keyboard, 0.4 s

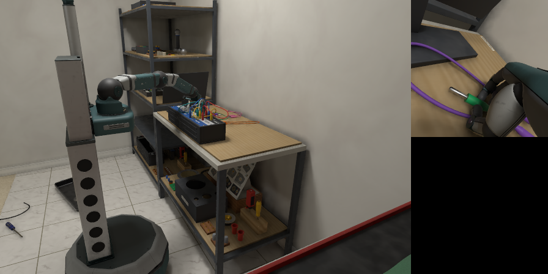R -30 549 1965, 0 99 14, 61 -10 78, 2, tips 18 33 106, 18 58 108, 6 44 66. Base. Camera 1339, 0 35 94, 100 0 0

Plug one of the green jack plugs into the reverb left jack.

> r16 x2 thumb 1 2 -1 index 2 -3 -2 middle 0 1 -2
